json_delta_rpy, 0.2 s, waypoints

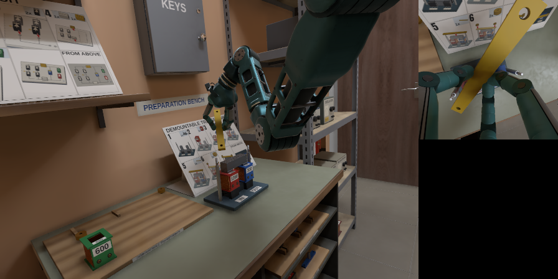R 520 -288 1080, 30 -27 -92, -76 -65 -5, 13, tips 0 -32 151, 5 3 152, -5 3 152. Base. Camera 30 383 1203, 63 -75 -20, -78 -62 -11

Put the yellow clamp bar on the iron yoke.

{"arm": {"position": {"x": -20.3, "y": -1.2, "z": -13.2}, "rotation": {"roll": 9.6, "pitch": 3.1, "yaw": -12.2}, "grip": 0.18, "thumb": {"thumb_x": 0.0, "thumb_y": 24.1, "thumb_z": -10.1}, "index": {"index_x": -30.3, "index_y": -17.6, "index_z": -26.4}, "middle": {"middle_x": 29.1, "middle_y": -16.5, "middle_z": -25.2}}}
